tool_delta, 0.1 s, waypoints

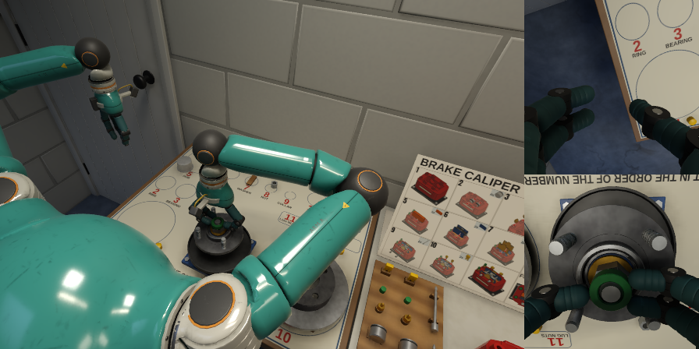R -83 583 447, 1 100 -3, -91 2 41, 28, tips 0 -25 127, 12 21 128, -12 19 128. L -385 499 689, 0 100 0, 70 0 -71, 30, tips 0 24 146, 12 -23 146, -12 -23 147. Base. Camera 710, 3 67 74, 100 -5 0

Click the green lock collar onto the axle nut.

R500499498500500500503t500499500i500501500m500500500 L500501500500500501499t500500500i500501500m500499500 B500500500
